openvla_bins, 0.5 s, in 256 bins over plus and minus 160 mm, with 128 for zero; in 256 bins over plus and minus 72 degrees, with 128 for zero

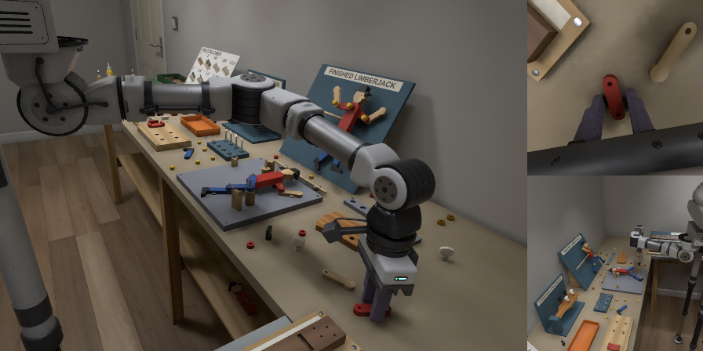R 181 215 565, -4 91 42, -6 -42 90, 29. Base. Camera 440, 5 -90 -43

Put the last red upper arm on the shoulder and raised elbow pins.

128 128 128 128 128 128 1 128 128 128
